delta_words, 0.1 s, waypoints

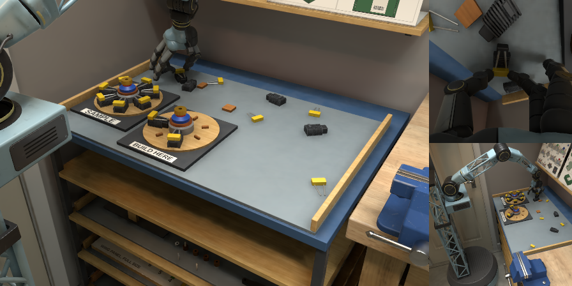R -130 662 1549, -9 96 27, -94 1 -35, 28, tips 0 -26 175, 30 95 176, 0 25 177, -30 95 176. Camera 718, 0 54 84, 100 0 0

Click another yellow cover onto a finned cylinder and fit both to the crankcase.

R left 1 down 4 near 1 tipnear 1 close 14t500521493i500500500m500466486r500499500
